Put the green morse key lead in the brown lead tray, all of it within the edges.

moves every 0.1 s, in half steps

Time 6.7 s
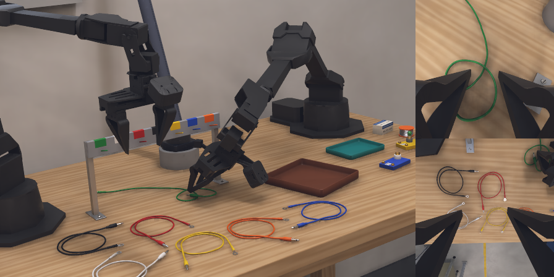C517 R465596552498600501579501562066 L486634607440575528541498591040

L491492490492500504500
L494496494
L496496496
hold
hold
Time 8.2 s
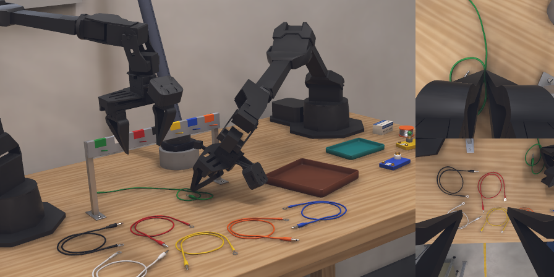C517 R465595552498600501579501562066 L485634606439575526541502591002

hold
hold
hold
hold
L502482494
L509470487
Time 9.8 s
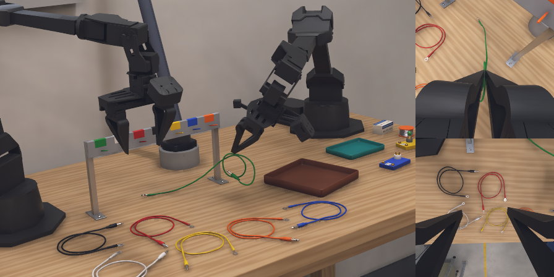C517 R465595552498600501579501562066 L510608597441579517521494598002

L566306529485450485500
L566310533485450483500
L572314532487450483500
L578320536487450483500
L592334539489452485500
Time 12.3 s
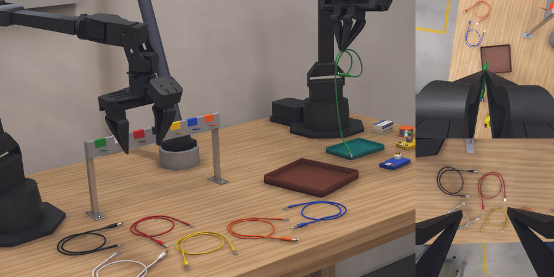C517 R465595552498600501579501562066 L569565615471593477435499576002

hold
hold
hold
hold
hold
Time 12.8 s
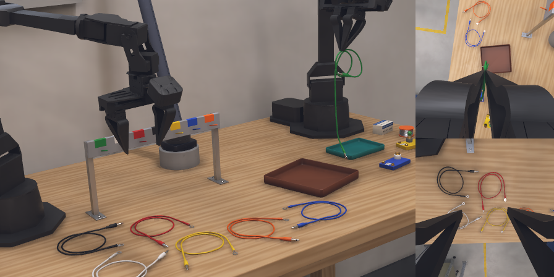C517 R465595552498600501579501562066 L569565615471593477435499576002

hold
hold
hold
hold
hold
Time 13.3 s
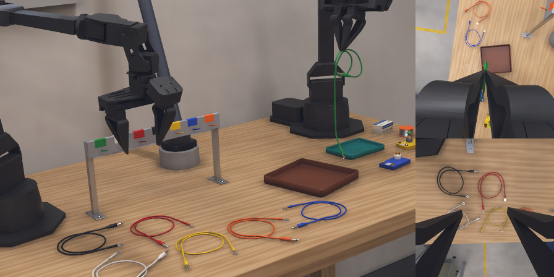C517 R465595552498600501579501562066 L569565615471593477435499576002

hold
hold
hold
L501474510492500500500
L501480512492510500500
L503488514492522500500
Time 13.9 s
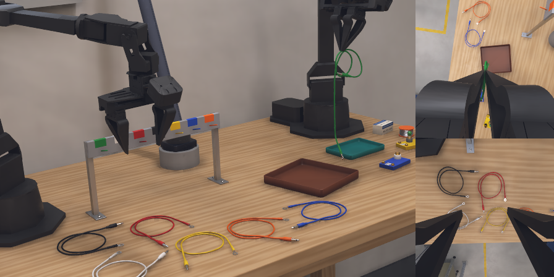C517 R465595552498600501579501562066 L569565615471593477436499576002

L503502520492532500500
L503516522494536500500
L501526518494536500500
L498530508494536500500
L490534493494536500500
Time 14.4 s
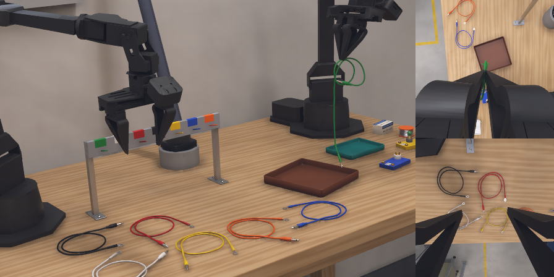C517 R465595552498600501579501562066 L569570617466593483456500590002

L481538477496536500500
L464546462498538500500
L445542453498540502500
L425532444496544502500
L411526441496546502500
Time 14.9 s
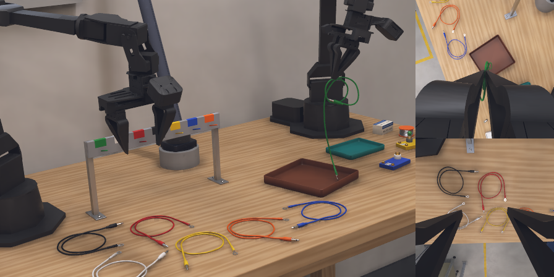C517 R465595552498600501579501562066 L563579611463592492481501598002

L401524443496548502500
L399522445498550502500
L409524453498550504500
L426526462498550504500
L447530475498550504500
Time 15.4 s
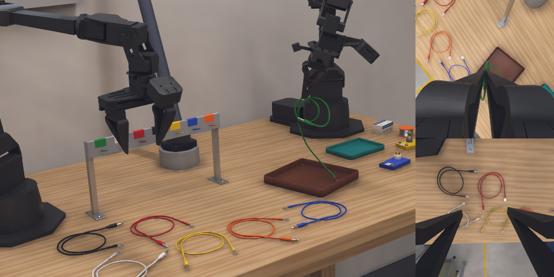C517 R465595552498600501579501562066 L546586601461592505513501599002

L467534488498550504500
L490540503498550504500
L511546517498548504500
L524550529498548504500
L534558542500544502500
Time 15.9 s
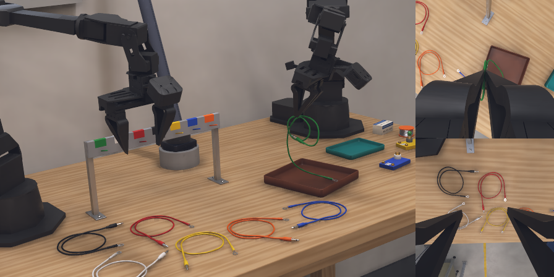C517 R465595552498600501579501562066 L543596602463591518547502588002

L539560550500534502500
L539556558500524504500
L541544560496516504500
L541536556492514504500
L539538548492512504500
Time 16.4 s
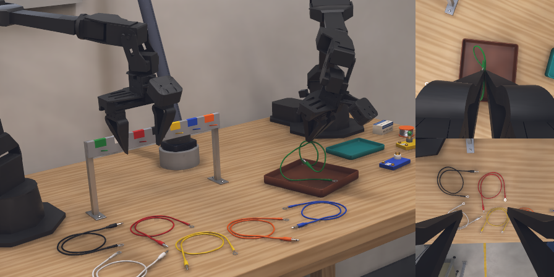C517 R465595552498600501579501562066 L551614613465589530563498578002

L534542540494512504500
L530544532494512504500
L525544525494512504500
L519542519494512502500
L513540517496510502500
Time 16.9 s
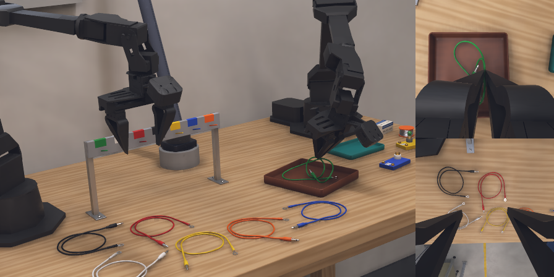C517 R465595552498600501579501562066 L556626620465588533570501572002

L505536516498512502500
L501530514500512502500
L501520510
hold
hold
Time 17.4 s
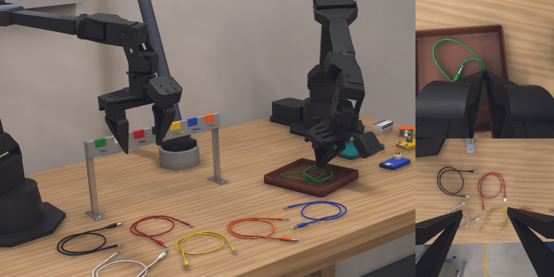C517 R465595552498600501579501562066 L557632622467588535574501567002

hold
hold
hold
hold
hold
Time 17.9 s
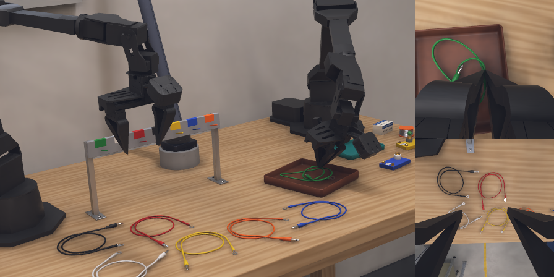C517 R465595552498600501579501562066 L557632622467588535574501567002

hold
hold
hold
hold
L502502494
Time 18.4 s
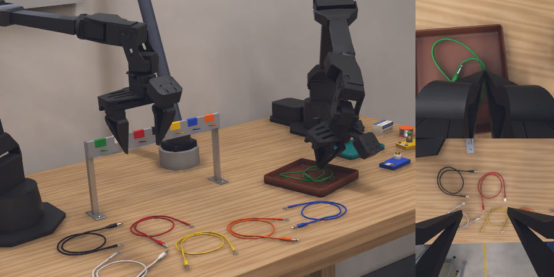C517 R465595552498600501579501562066 L557632622467588535574501567002

L505508488
L509510481
L511506477
L509502479
hold
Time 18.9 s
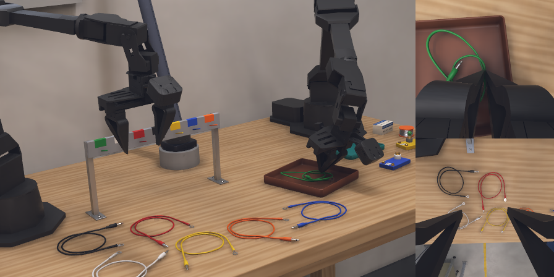C517 R465595552498600501579501562066 L558635621467587536574501567002

hold
hold
hold
hold
L504490492496500500520
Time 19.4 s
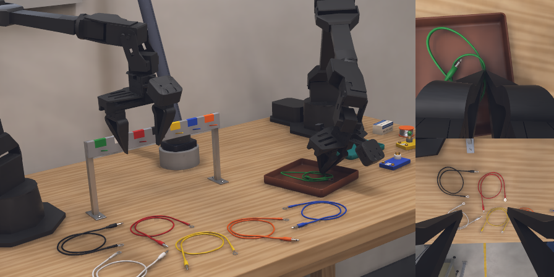C517 R465595552498600501579501562066 L558635620467587536574501567002

hold
hold
hold
hold
hold
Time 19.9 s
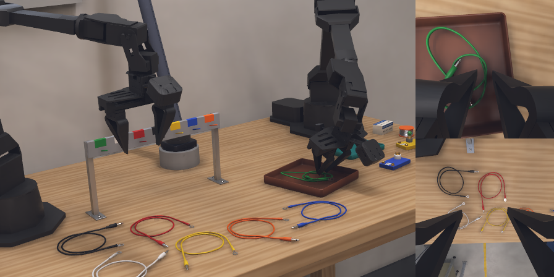C517 R465595552498600501579501562066 L558635620467587536574501567022

hold
L504482494
L504468494
L504440494
L504408496
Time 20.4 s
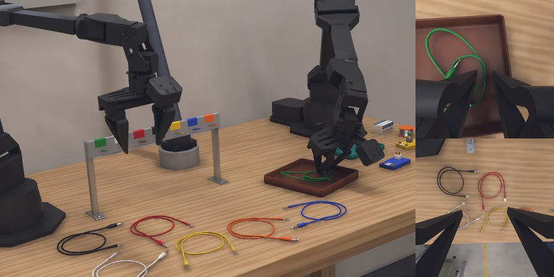C517 R465595552499600501579501562066 L558634621467587537575500567022

L504374502
L507346512
L507342520
L507352524
L507380520
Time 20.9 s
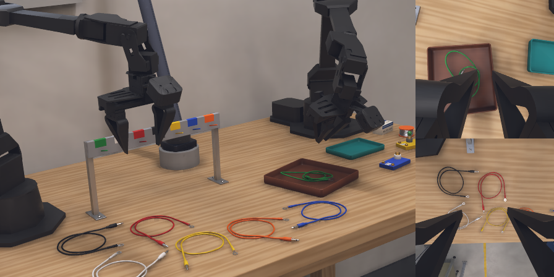C517 R465595552499600501579501562066 L558615625467586539575499567022

L507406514
L504432506
hold
hold
hold
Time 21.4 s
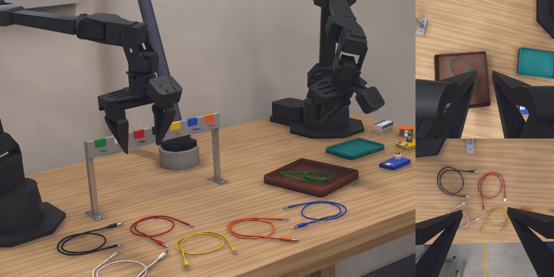C517 R465595552499600501579501562066 L559607627467586539575499567022

hold
hold
hold
hold
hold
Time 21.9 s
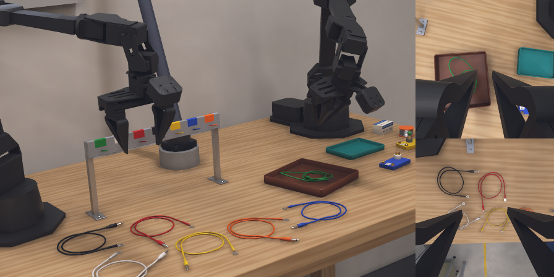C517 R465595552499600501579501562066 L559607627467586539575499567022

hold
hold
hold
hold
hold
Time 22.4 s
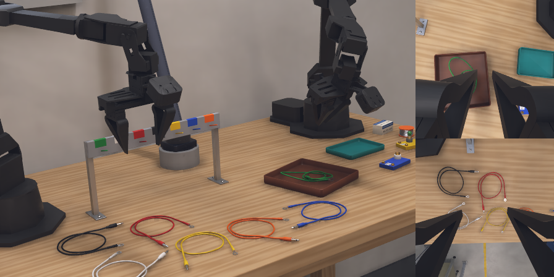C517 R465595552499600501579501562066 L559607627467586539575499567022

done
